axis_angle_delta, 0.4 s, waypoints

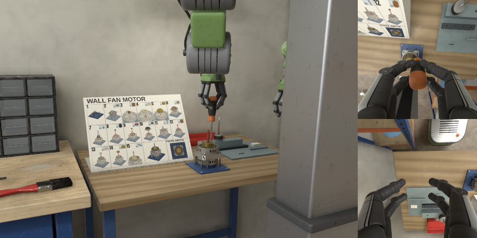R 458 -403 206, 0 0 -100, 0 100 0, 48, tips 19 -32 146, 18 32 147, -18 32 147, -18 -32 147. L 562 -105 240, 0 0 -100, 2 -100 0, 8, tips 19 13 146, 18 -11 146, -18 -11 146, -18 12 146. Base. Camera -519 538 423, 89 -41 -19, -42 -91 1

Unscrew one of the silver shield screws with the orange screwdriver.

right gripper: 4.8; index: 0.0 0.0 0.1; middle: 0.0 -0.1 0.0; ring: 0.0 0.0 0.0
left position: -0.1 0.1 -0.7; rotation: -0.04 0.01 1.00 9.9; gripper: 0.0; thumb: -0.1 -1.1 -0.5; index: 0.2 1.8 -0.9; middle: 0.2 1.7 -0.8; ring: 0.2 -2.1 -1.0
base: 0.0 0.0 0.0
